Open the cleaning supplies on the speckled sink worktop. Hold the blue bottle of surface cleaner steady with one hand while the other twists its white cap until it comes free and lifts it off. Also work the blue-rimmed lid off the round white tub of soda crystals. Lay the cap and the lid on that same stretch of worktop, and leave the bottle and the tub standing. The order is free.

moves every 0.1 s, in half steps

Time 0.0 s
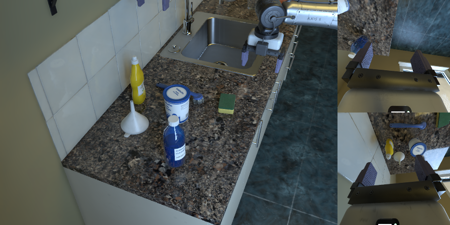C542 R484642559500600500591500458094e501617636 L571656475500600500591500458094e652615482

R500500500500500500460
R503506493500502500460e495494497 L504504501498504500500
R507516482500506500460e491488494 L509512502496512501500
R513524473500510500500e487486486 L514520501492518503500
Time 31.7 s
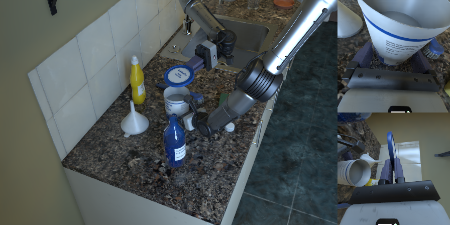C542 R517676503424518437486402488008e513637597 L508733507442534574579500561094e563646443

R526568442510498488500 L538476450
R523586457508498490500 L541476448
R522592463506498491500 L545476437500498500500
R519594470507498493500 L551478422
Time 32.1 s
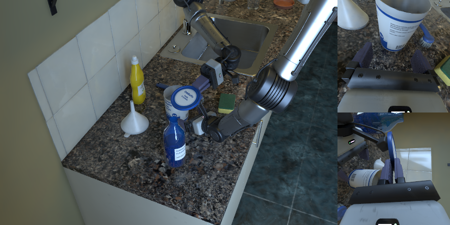C542 R521690493427527438480404482009e519645585 L515728497442534574579500562094e568642427

R516602479509500492500 L555478413500498502500
R513594481507500495497e537526457 L558486404500496500500
R512566486505500495500 L545494425
R503530495 L520498466
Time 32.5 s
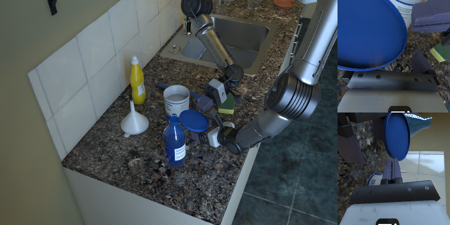C542 R525711487428533438475405479000e527650577 L527725477440535572577500564094e576636412

R498506502
hold
L500500500
hold
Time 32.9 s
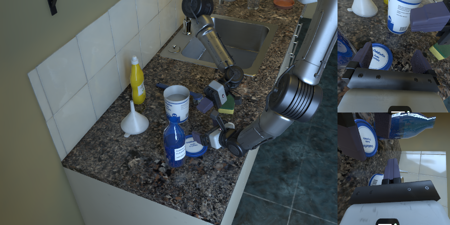C542 R525711487429533438475406478000e527651576 L528725476440534572577500564094e577636412

hold
R505486505500500500540 L513498483
R512472510500500500540 L528494466
R517460513500500500540 L542482450
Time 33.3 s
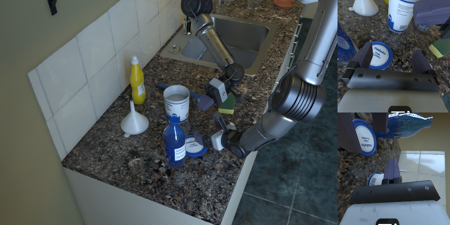C542 R526709489429534438475406478000e526650578 L530724473440535572577500564094e578635409

R519454515500500500540 L549470444
R519450517500500500540 L550458440
R521450514500500500540 L546452443e552454442
R517454515500500500540 L540454450e551458448
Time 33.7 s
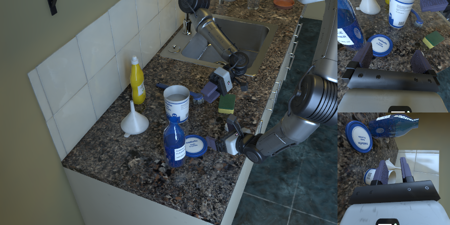C542 R530698492429534439474406478036e524648583 L540716461440535572577500564094e587626397

R517460513498500500532 L537460457e539462458
R512466512 L530468466
R510472508 L523476471
R505484505 L513488483
